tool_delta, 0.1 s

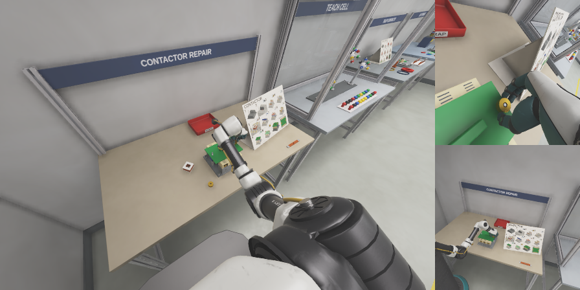R 100 589 594, -1 100 0, 49 0 87, 26, tips 15 27 124, 23 68 125, 7 67 124, -10 42 56, -22 42 51. Base. Head -32 46. Camera 709, 0 72 69, 100 0 0

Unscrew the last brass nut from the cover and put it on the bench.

R501500500500499560499t500500500i500499500m500500501r500500500l500500500 B500500500
